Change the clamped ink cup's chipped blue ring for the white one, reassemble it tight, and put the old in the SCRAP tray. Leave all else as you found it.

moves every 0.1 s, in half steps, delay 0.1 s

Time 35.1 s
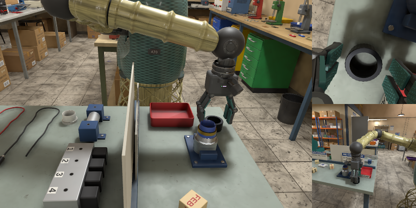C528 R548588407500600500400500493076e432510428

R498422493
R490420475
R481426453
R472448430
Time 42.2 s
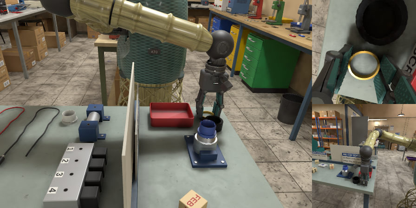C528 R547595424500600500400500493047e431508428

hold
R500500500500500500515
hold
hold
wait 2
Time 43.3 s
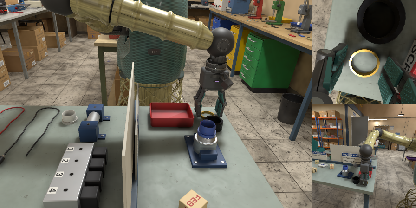C528 R547592425500600500400500493062e431507429

R499426496
R499414491
R494416470
R489426443
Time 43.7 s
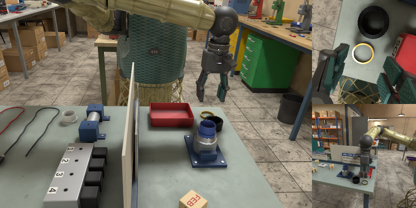C528 R547576423500600500400500493058e429500431

R481450417
R476474402
R474490395
R475496393
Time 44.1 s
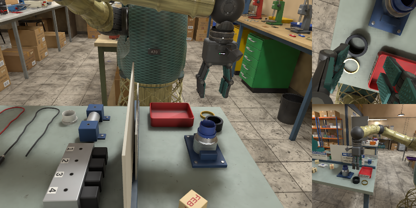C528 R542566405500600500400500493058e426498432

R475498393
R476500397
R480510414
R486522440
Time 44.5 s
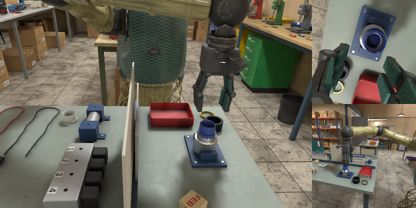C528 R537566382500600501400500493058e427502431

R494534470
R499538491
R502536501
R502528501
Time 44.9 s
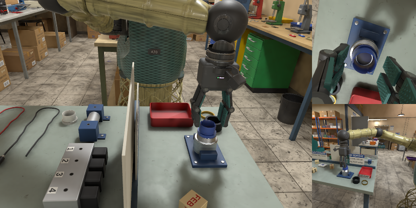C528 R536573376500600500400500493058e428506429

R500520500
R500514500
hold
hold
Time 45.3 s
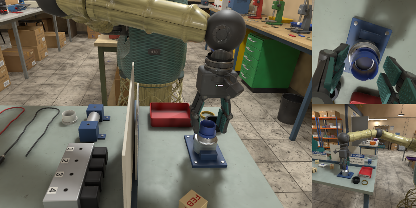C528 R536577376500600500400500493058e428508429

hold
hold
R500500500500500500478
hold
hold
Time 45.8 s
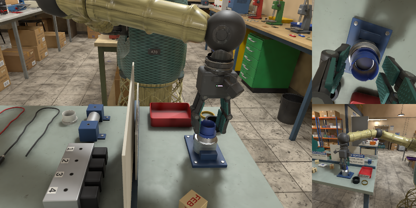C528 R536577376500600500400500493046e428508429

hold
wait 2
R499494502
R499488502
R502478501
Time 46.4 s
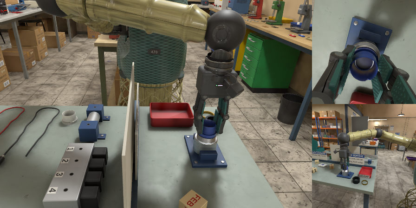C528 R536576376500600500400500493039e428508429

R501470504
R491456518
R481446536
R467450560
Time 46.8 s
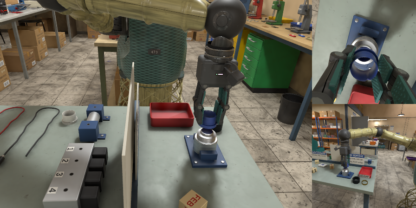C528 R535569379500600500400500493039e427505430

R458466580
R455488590
R454506592
R455522590
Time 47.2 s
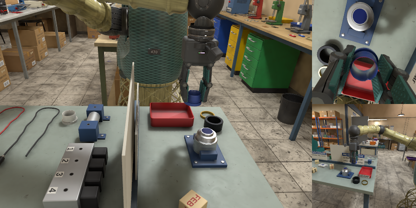C528 R526563396500600499400500493039e414498434

R456536586
R459548579
R465556568
R477554547
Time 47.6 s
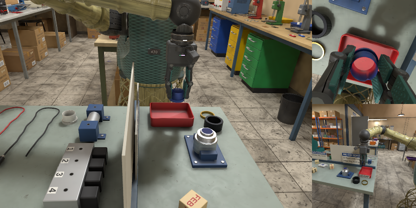C528 R517572413500600499400500493039e401498438

R489544526e484524496
R497524509
hold
hold
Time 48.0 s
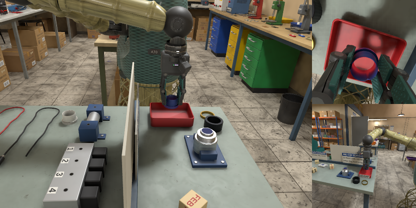C528 R514579418500600500400500493039e397502438

hold
R502520501
R502540501
R502548501
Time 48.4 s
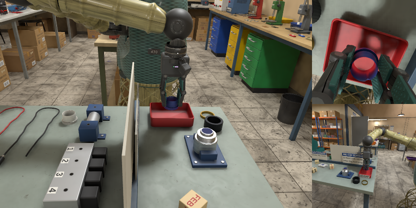C528 R514583418500600500400500493039e398504437

R500544500
R500534500
R500522500
R500510500
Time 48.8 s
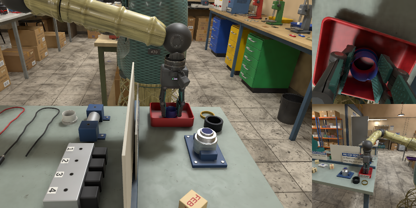C528 R514591418500600500400500493039e398507436

hold
hold
R500500500500500500514
hold
hold
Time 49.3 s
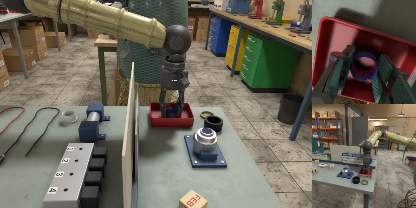C528 R514591418500600500400500493041e398508435

hold
R502500501
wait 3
R500490500
R500478500
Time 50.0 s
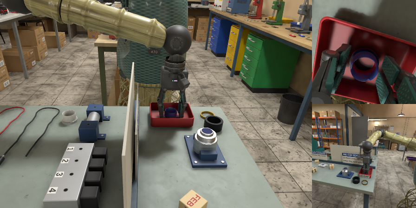C528 R514592418500600500400500493054e398508435

R500460500
R497448503500502500505
R479442505500506500500
R456446510500512500500
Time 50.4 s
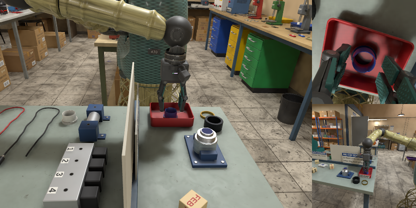C528 R514584418500600500400500494055e397504437

R429454515500520500500e431482537
R408460518500528500500e413488547
R400466517502532501500
R396470516502532501500
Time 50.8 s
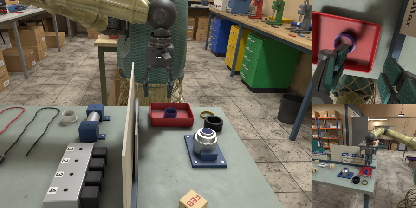C528 R500574421500600499400500508058e383500445

R396476511502536501500
R395482507501540503500
R395488496499544502500
R395496485499550502500e422518563
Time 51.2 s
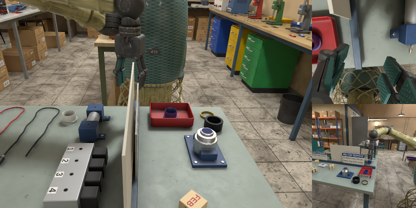C528 R477568424500600500406500534058e363498459

R394502474502552501500e428526559
R397508467502552501500e438524554
R400514464499554502500e445524550
R405524463499556502500
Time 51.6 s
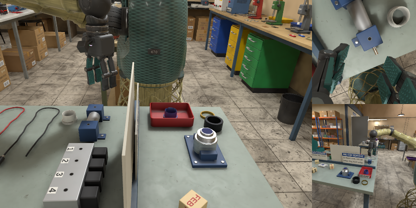C528 R455568419501600500425500566058e347503472

R410538465499558502500
R422548468499554502500
R449548477499538502500
R474540489499522502500
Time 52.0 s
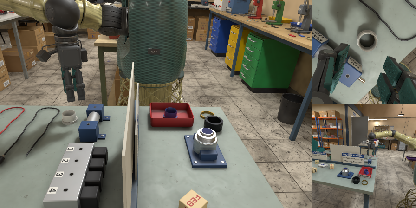C528 R435576411500600500459500591058e338509481

R492524497
hold
hold
hold
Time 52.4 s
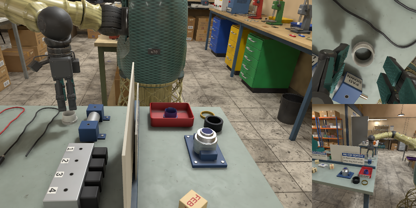C528 R432582410500600500468500595059e337511482

R500498500500500500500
R501502498
R501512498
R501522496
